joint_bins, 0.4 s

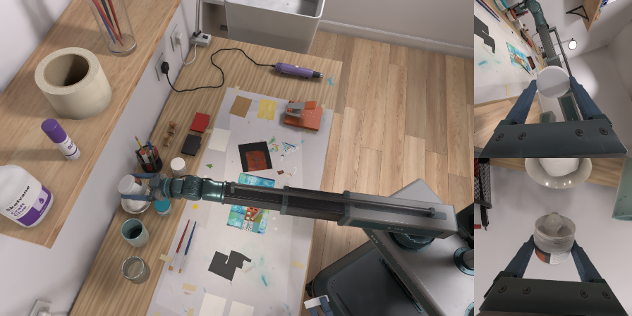R joints 38 165 165 -2 -15 2, 808 -763 153, 76 -60 -26, 62 78 1, 66. L joints -9 59 43 90 -96 165, 486 -140 216, -26 -97 0, -25 7 97, 65. Torso joints 486. Camera 741 -158 1252, -25 -41 -88, -87 50 1

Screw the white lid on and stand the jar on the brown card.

128 128 128 128 128 128 179 128 128 128 128 128 128 177 128
